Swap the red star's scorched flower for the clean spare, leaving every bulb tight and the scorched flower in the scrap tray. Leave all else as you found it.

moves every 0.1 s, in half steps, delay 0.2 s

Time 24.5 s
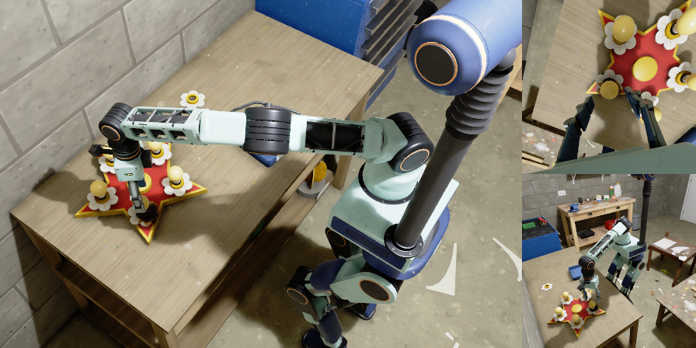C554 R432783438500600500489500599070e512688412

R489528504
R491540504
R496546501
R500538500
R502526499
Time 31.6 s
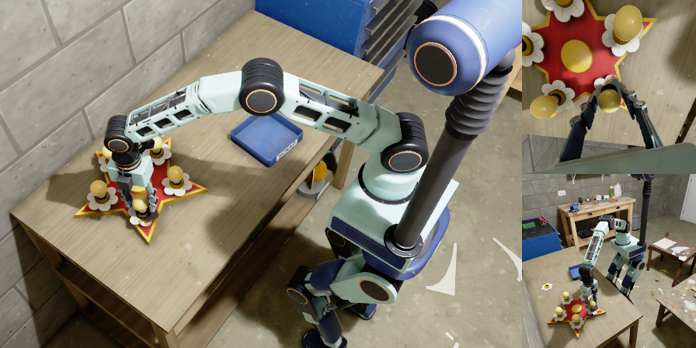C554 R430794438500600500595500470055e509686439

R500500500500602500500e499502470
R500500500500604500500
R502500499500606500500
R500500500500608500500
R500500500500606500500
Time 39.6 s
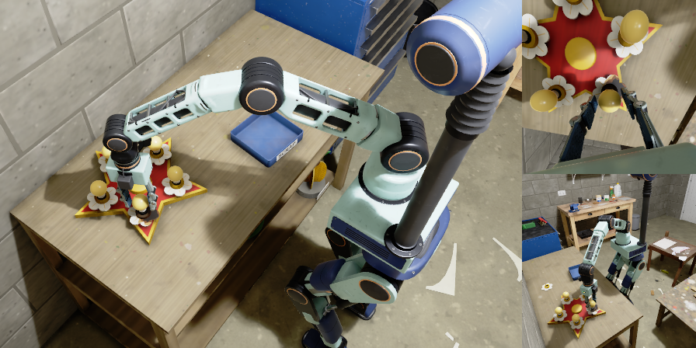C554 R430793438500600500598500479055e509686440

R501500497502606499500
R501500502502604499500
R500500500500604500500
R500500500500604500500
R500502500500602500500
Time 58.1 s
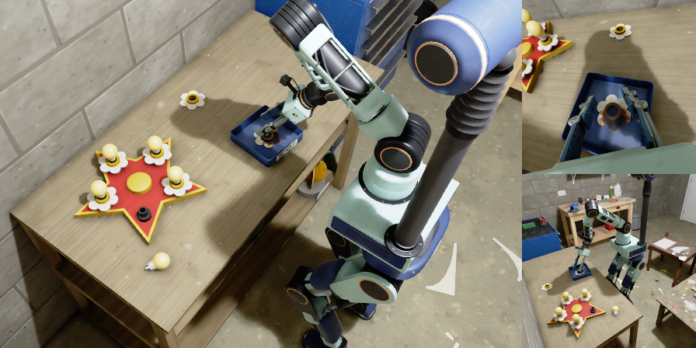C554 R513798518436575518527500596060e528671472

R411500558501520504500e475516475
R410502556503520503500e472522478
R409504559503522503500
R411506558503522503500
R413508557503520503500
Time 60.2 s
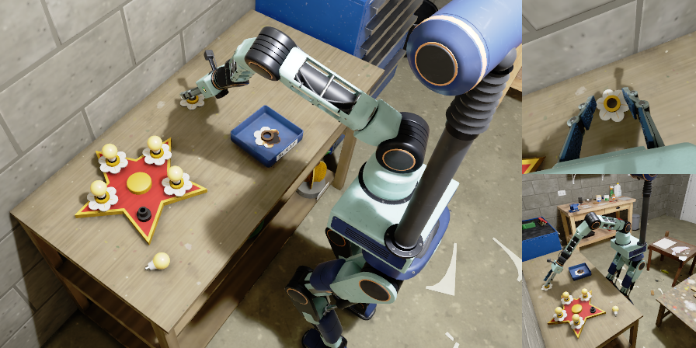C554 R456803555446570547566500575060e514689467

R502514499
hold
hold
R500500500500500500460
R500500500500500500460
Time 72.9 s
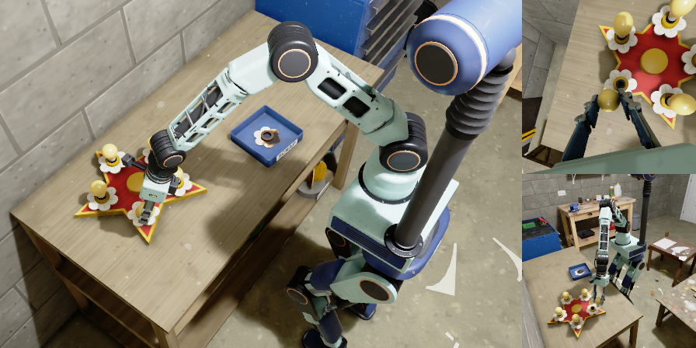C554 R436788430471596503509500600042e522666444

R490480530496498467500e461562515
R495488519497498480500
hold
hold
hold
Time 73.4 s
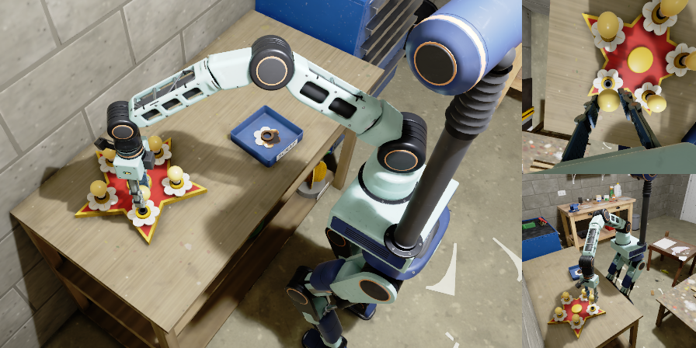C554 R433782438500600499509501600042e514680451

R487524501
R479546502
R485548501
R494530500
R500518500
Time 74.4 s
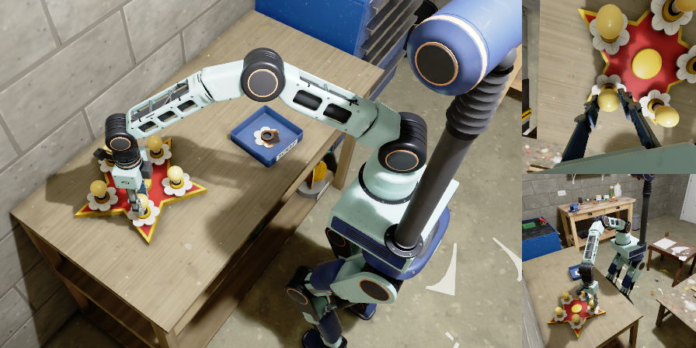C554 R430792438500600500509500600042e510687450

R500504500500544500500
R500504500500588500500
R500504500502602499500
R500504500502604499500
R500504500500606500500
R500504500502606499500
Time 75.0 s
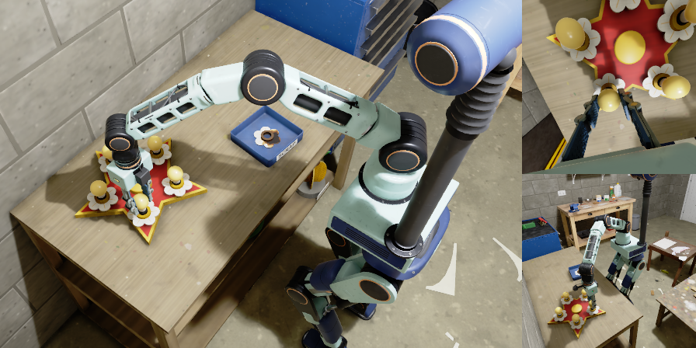C554 R430792438500600500564500577042e510686447

R500504500501604497500
R501504502499606498500
R501504502502608499500e498500467
R501506502501608497500
R503506501501606497500
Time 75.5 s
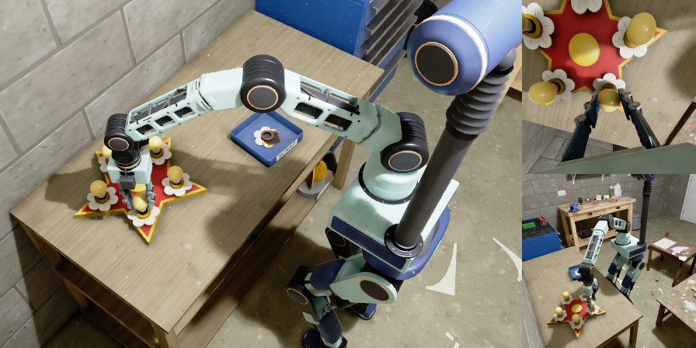C554 R430792438499600500599501489042e510685441

R503506501501604497500
R503506501499604498500
R503506501499606498500
R502506499499606498500
R502506499499606498500e499510468
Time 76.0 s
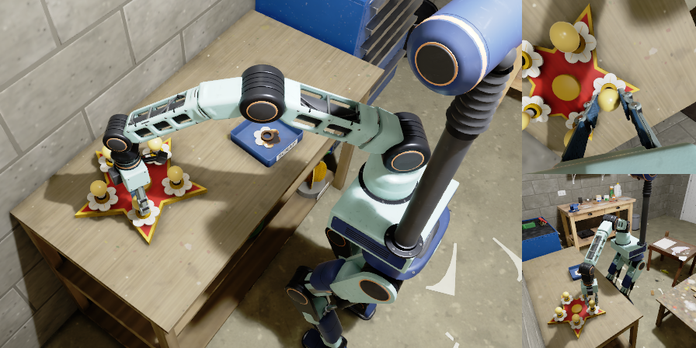C554 R430792438499600500545500411042e509685433

R502506499499604498500
R502506499499606498500
R504506499499608498500
R504506499500606500500
R504506499500606500500
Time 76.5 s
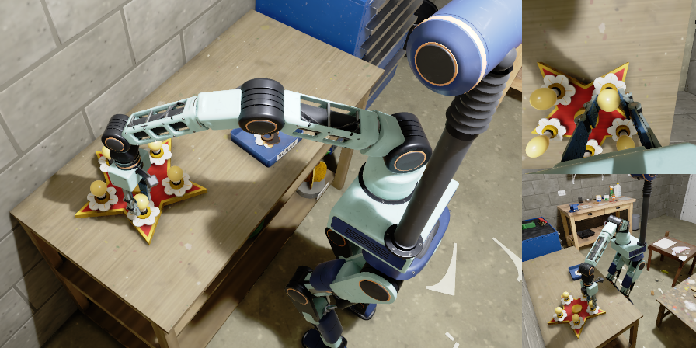C554 R430792438500600500450500413042e509687426

R502506499499606498500
R501506497499604498500
R501506497500604500500
R501506497502604499500
R501506497502606499500e498518473
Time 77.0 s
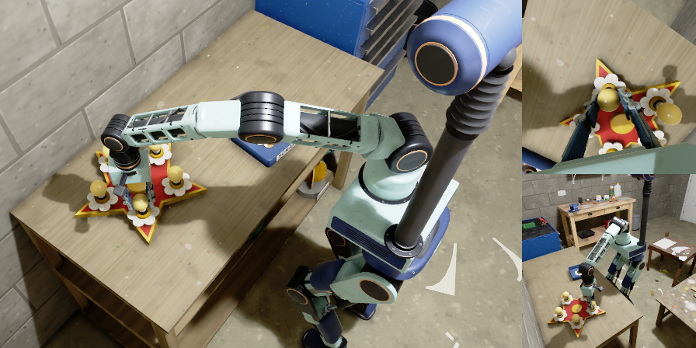C554 R430792438500600500400500493042e509689421

R501506497500604500500
R501506497500606500500
R501506497500606500500
R501506497500604500500
R501506497500606500500
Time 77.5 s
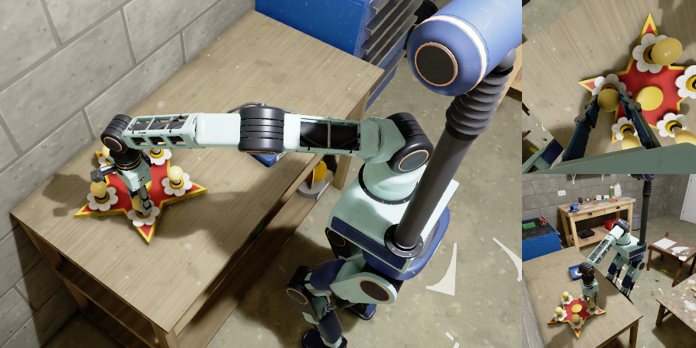C554 R430793438500600500440500580042e509692415

R501506497500600500500e497522475
R501506497499562498500
hold
hold
hold
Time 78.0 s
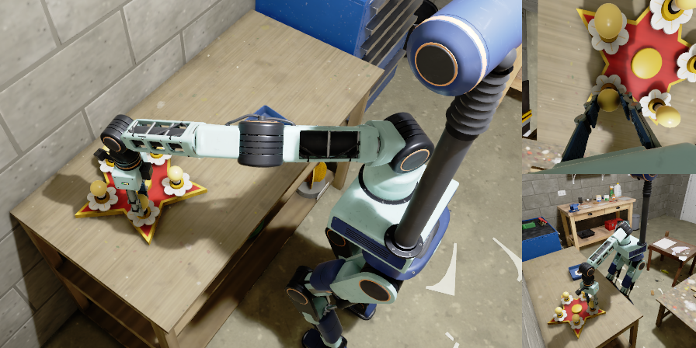C554 R430793438500600500512500599042e509696411

R501506497500500500513
hold
hold
hold
R500498500500476500500
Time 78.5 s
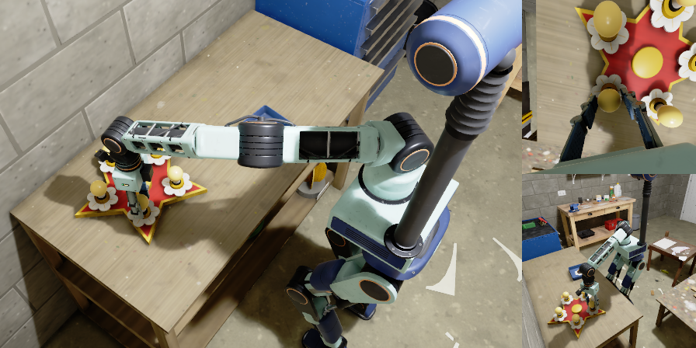C554 R430794438500600500512500599055e509696410

R498500501500432500500
R499500503500402500500
R500500500500392500500
R500500500500392500500
R500498500500390500500
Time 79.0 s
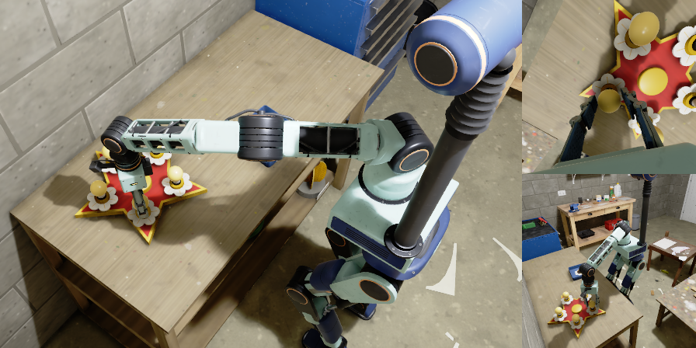C554 R430793438500600500459500591055e509695412

R501500502499392498500
R500500500499392498500
R500500500498392501500
R500500500498394501500e501490515
R500500500500392500500
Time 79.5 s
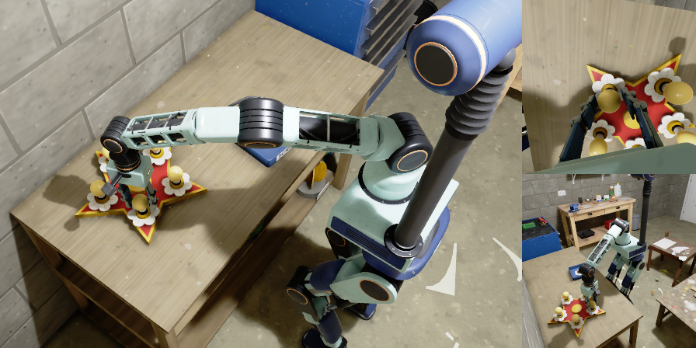C554 R430793438500600500401500512055e509691418

R499500498500390500500
R500498500500392500500
R501500502500392500500
R500500500499392498500
R500500500499390498500
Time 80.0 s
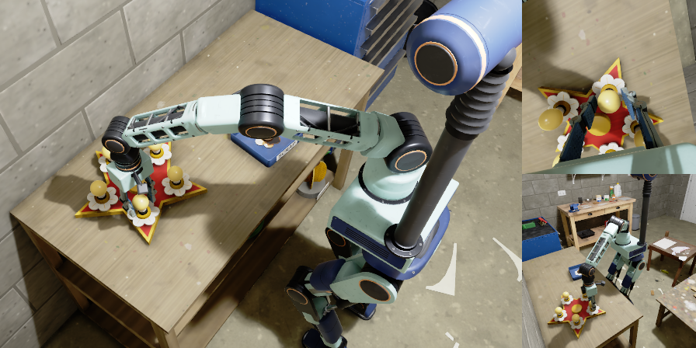C554 R430793438500600500438500421055e509688424

R500500500498392501500
R501500502498392501500
R500500500500392500500
R499500498500392500500e501498519
R500500500500392500500
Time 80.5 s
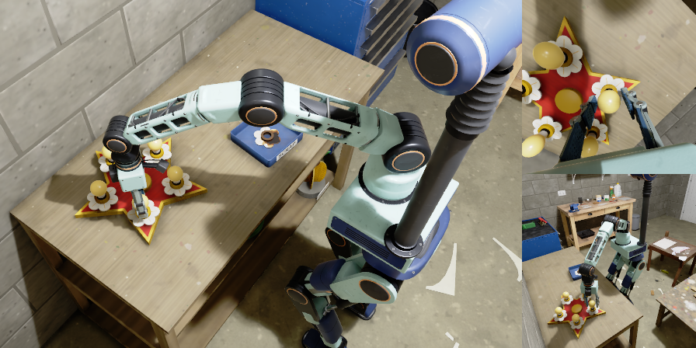C554 R430793438500600500536500407055e509686431

R501500502500392500500
R500500500498392501500
R500500500498390501500
R498500501500392500500
R500500500500392500500
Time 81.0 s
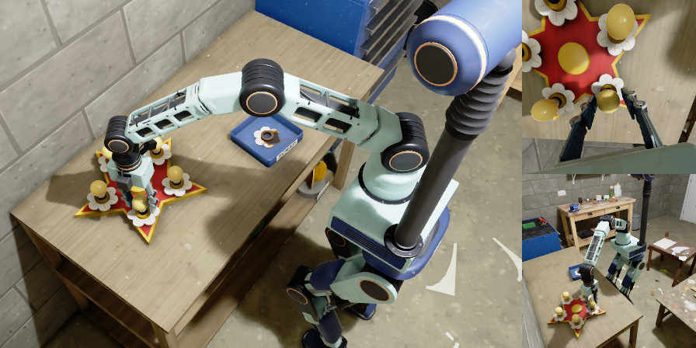C554 R430793438500600500599500483055e509685438

R500500500500390500500
R501500502500394500500e499504520
R500500500500390500500
R499500498500392500500
R501500502500408500500
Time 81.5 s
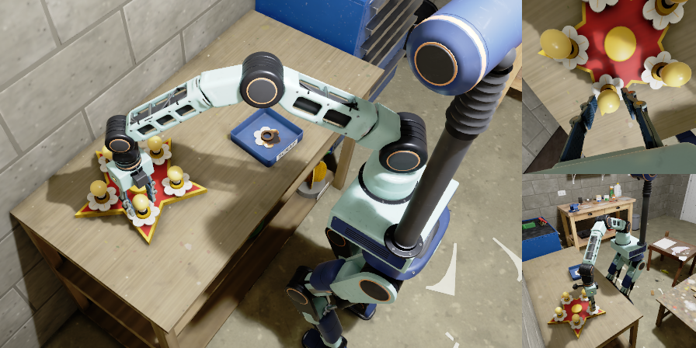C554 R430793438500600500565500576055e509686445

R500500500498438501500
R500500500498466501460
R500500500500488500460
R500500500500510500460
R500500500500532500460
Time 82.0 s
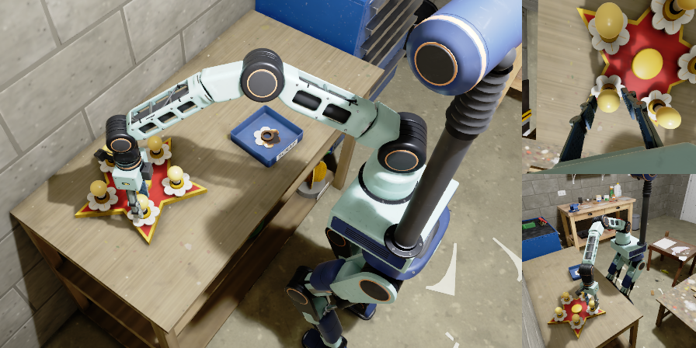C554 R430793438500600500508500600052e510688450

R500500500500558500490
R500500500500586500490
R500502500500604500490
R500502500500610500500
R500502500500606500500
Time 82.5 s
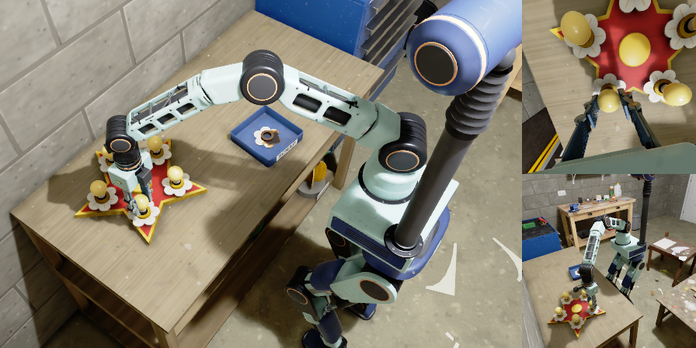C554 R430793438500600500558500582042e510687447

R500502500499608498500e499498468
R501502502499608498500
R501502502502608499500
R501502502502608499500
R503502501501610497500
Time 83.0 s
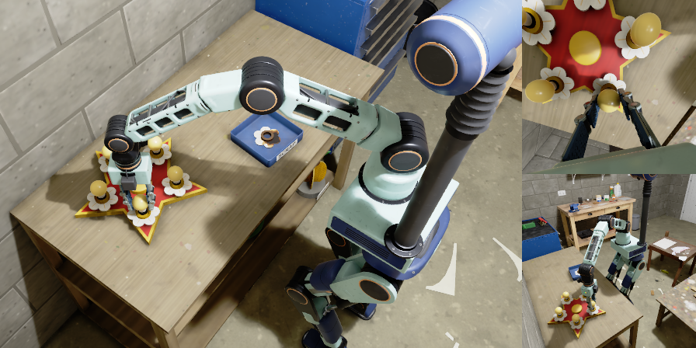C554 R430793438499600499600501494042e509686440

R503502501501608497500
R503502501501608497500
R503502501501608497500
R502502499501608497500
R502502499499608498500
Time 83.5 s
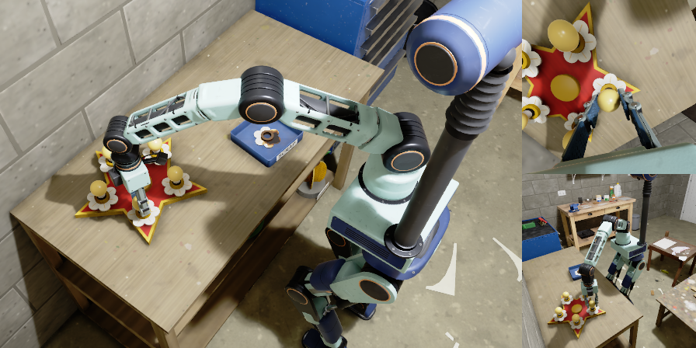C554 R430794438499600500545500411042e509686433

R502502499500610500500e499508468
R504502499500610500500
R504502499500610500500
R504502499500606500500
R502502499500608500500
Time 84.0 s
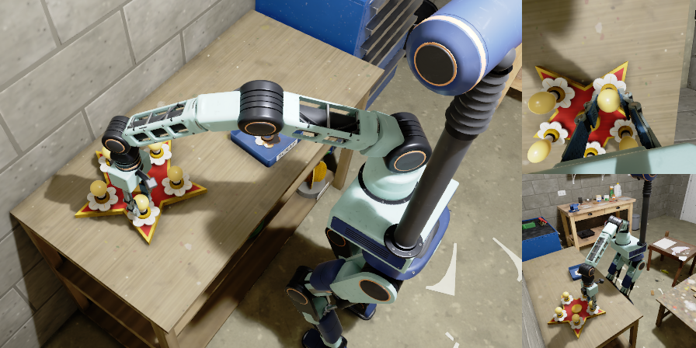C554 R430794438500600500447500415042e509688426

R501502497500608500500
R501502497500608500500
R501502497500610500500
R501502497502606499500
R501502497500606500500e496518474
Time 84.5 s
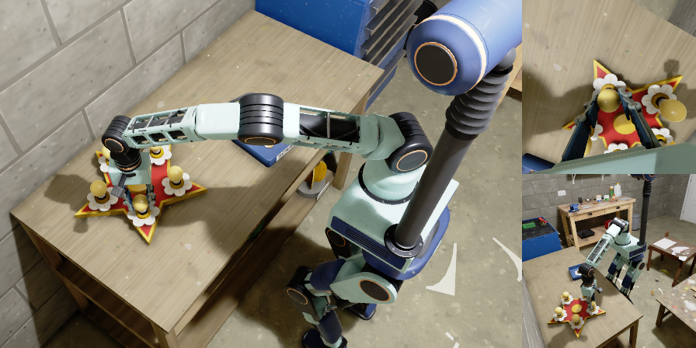C554 R430794438500600500400500503042e509690420

R501502497500608500500
R501502497502610499500
R501502497501606497500
R501502497500608500500
R501502497500606500500
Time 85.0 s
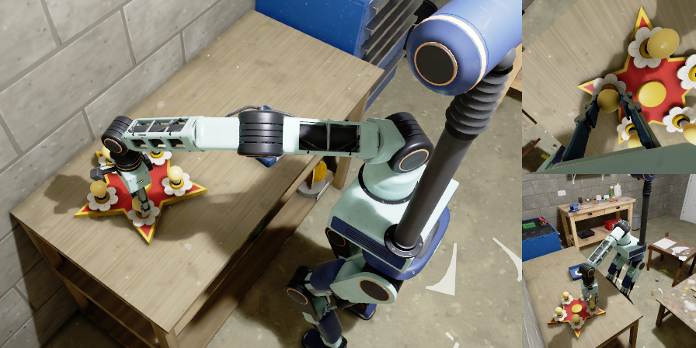C554 R430794438500600500451500587042e509694414

R499502498500582500500
R499502498500538500500
R499502498500510500500
hold
hold
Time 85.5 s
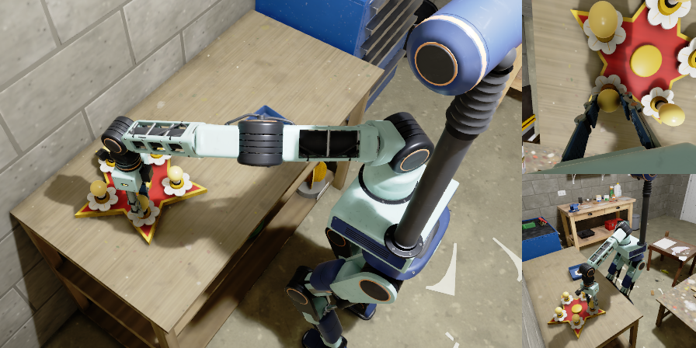C554 R430794438500600500517500598042e509696411

R500502500500500500513
hold
hold
R500500500
R500500500500476500500
R500500500500434500500e498498505
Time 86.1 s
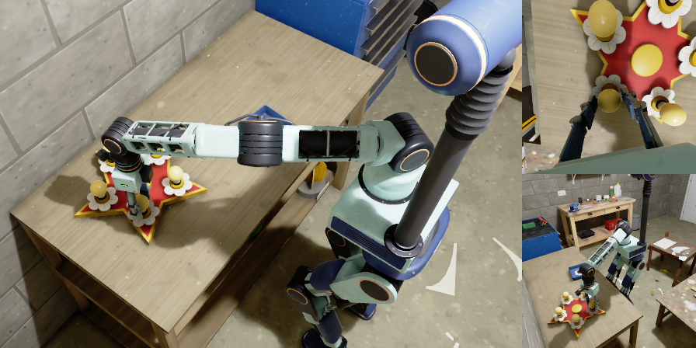C554 R430794438500600500518500598055e509696411

R498498501500406500500
R500500500500396500500
R501500502500396500500
R501500502500396500500
R500498500500398500500
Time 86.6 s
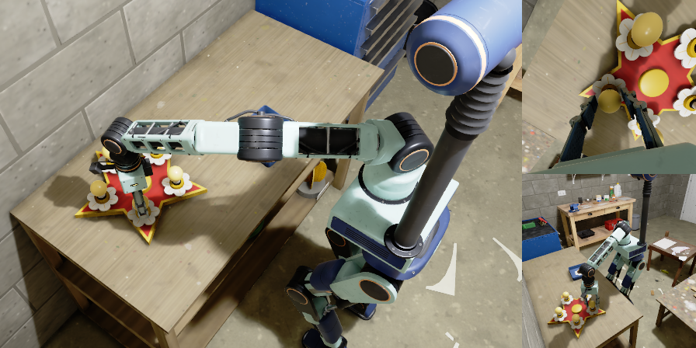C554 R430794438500600500457500590055e509695413

R500500500499398498500
R500500500499398498500
R500500500498398501500e500490517
R500500500498398501500
R500500500500398500500
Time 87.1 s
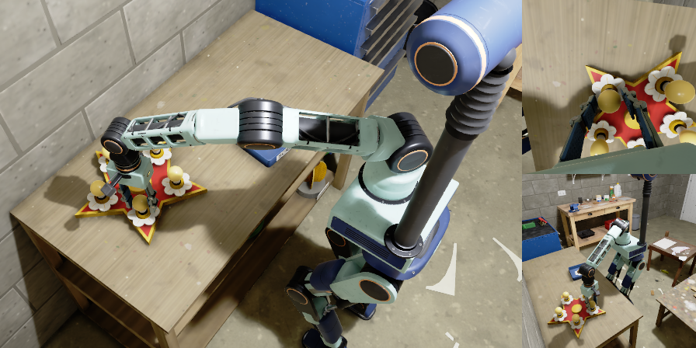C554 R430794438500600500401500514055e509691419

R498498501500396500500
R501498502500398500500
R500500500500398500500
R500500500500398500500
R500500500497398499500
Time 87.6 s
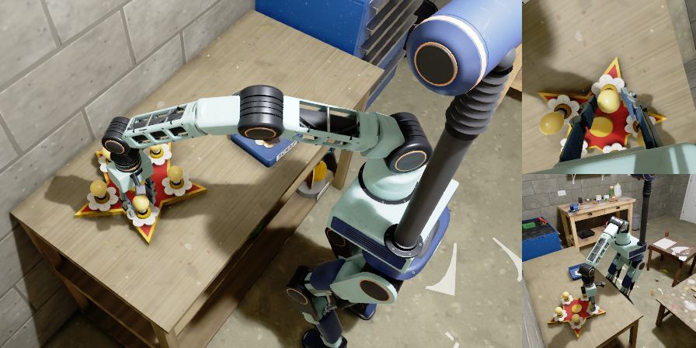C554 R430794438500600500433500425055e509688424

R500500500499398498500e502496521
R500500500500396500500
R502500499500396500500
R501500502500398500500
R498500501498398501500
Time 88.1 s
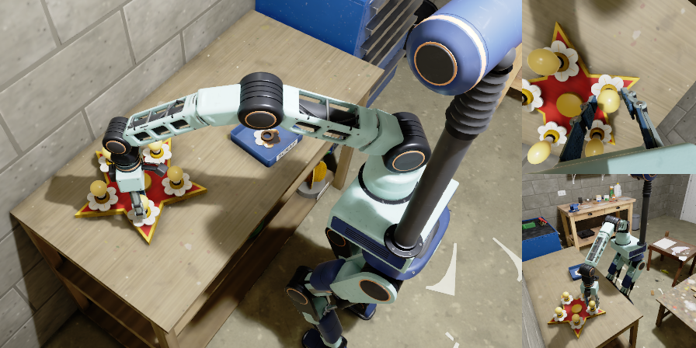C554 R430794438500600500525500403055e509687431

R500500500498398501500
R500500500500396500500e501500519
R500500500500396500500
R499500498500398500500
R501500502500398500500
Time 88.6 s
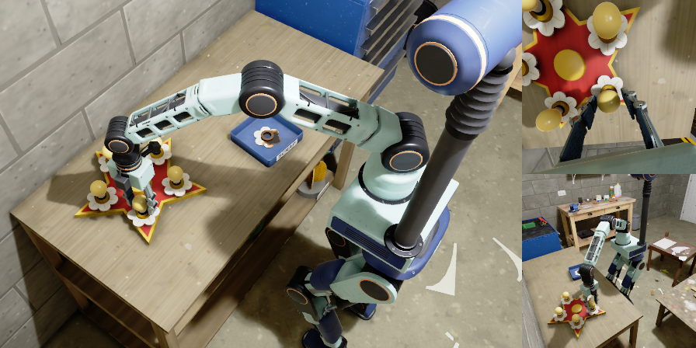C554 R430794438500600500594500467055e509686437

R500500500500396500500
R500500500500396500500
R500500500500398500500
R500500500497398499500
R500500500497398499500
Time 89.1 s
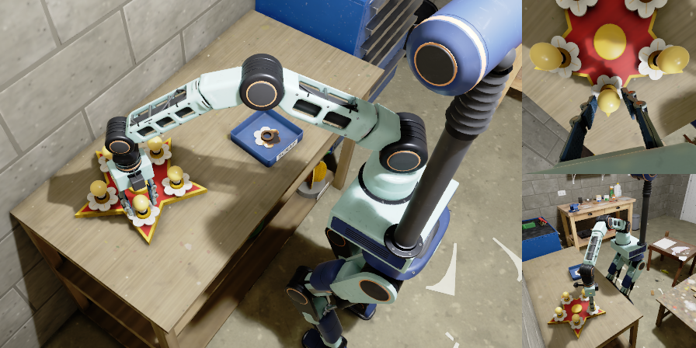C554 R430794438500600500579500561055e509687444

R501500502500412500500e501502515
R500500500501438502500
R499500498500466500460
R500502500500488500460
R500502500500510500460
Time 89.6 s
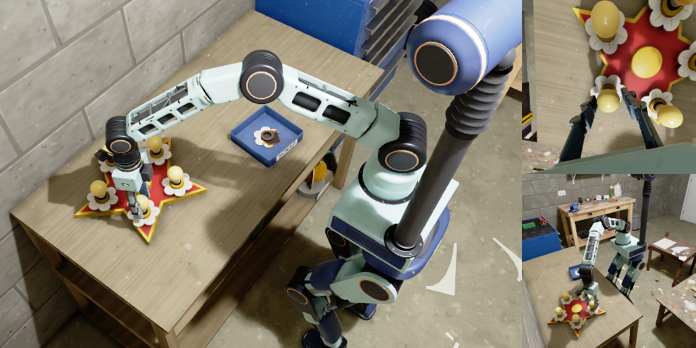C554 R430794438500600500509500600055e509688449

R500500500500530500460
R500500500500558500490
R500500500500586500490
R500500500500604500490
R500500500500610500500
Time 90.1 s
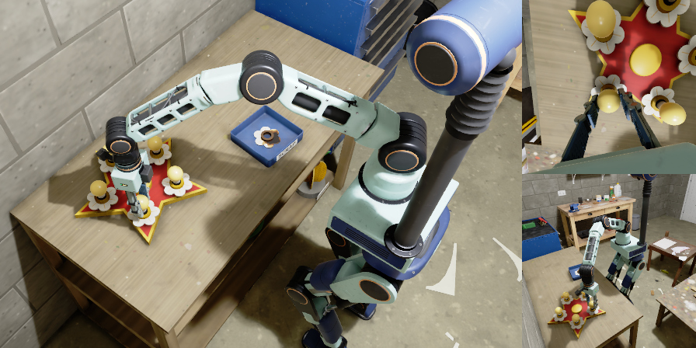C554 R430794438500600500526500597042e509688448

R500500500500608500500
R500500500502610499500
R501502502502608499500
R501502502502610499500e500498466
R501502502502610499500
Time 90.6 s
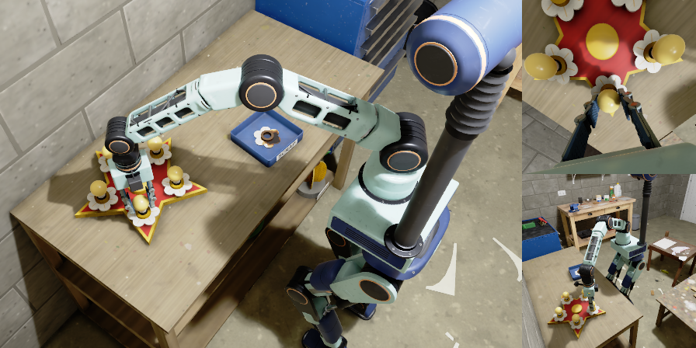C554 R430794438500600500596500530042e509687442

R501502502502610499500
R503502501500610500500
R503502501500608500500
R503502501501608497500
R503502501501608497500
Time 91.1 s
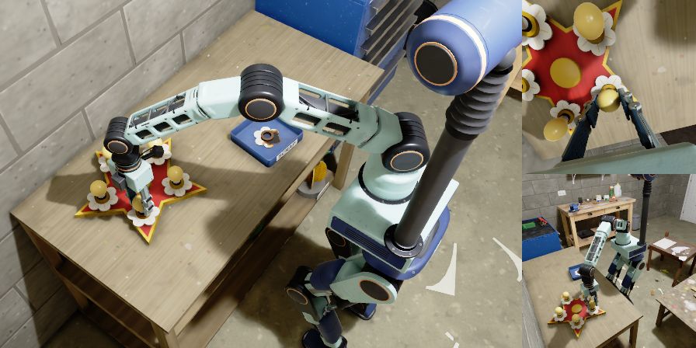C554 R430795438499600500574500432042e509686435

R502504499502608499500
R502504499500608500500
R502504499500608500500e499510468
R504504499502608499500
R504504499502610499500
